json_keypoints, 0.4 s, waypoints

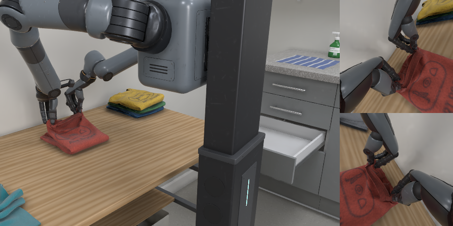R 605 -72 879, -9 -5 -99, 93 36 -10, 0, tips 15 43 124, 24 56 126, 6 60 124, -13 49 121. L 609 51 873, -9 5 -99, -82 56 10, 0, tips 14 -39 123, 24 -52 125, 6 -54 125, -13 -47 121. Base. Camera -498 900 1394, 52 -78 -34, -83 -56 2
{"right": {"points": [615.8, -65.5, 998.3, 595.6, -75.3, 880.0, 614.2, -68.1, 878.0], "thumb": [14.9, 43.2, 123.6], "index": [24.2, 55.6, 126.3], "middle": [5.6, 59.5, 124.1], "ring": [-12.8, 49.3, 121.3]}, "left": {"points": [619.7, 44.9, 992.3, 601.1, 56.8, 873.9, 617.6, 45.6, 871.9], "thumb": [14.4, -39.0, 123.0], "index": [23.9, -52.1, 125.3], "middle": [5.6, -54.0, 125.3], "ring": [-12.6, -47.5, 120.6]}, "base": [0.0, 0.0, 0.000]}

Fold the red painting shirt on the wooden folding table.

{"right": {"points": [635.7, -61.7, 967.1, 605.4, -75.4, 851.3, 623.7, -68.2, 847.4], "thumb": [23.8, 84.0, 99.1], "index": [21.2, 25.9, 111.4], "middle": [5.6, 48.3, 118.8], "ring": [-12.6, 50.0, 121.3]}, "left": {"points": [638.7, 38.4, 960.4, 611.2, 56.3, 844.6, 627.5, 45.3, 840.7], "thumb": [22.7, -77.8, 101.0], "index": [21.9, -25.4, 111.4], "middle": [5.6, -39.3, 117.0], "ring": [-12.1, -47.4, 120.5]}}
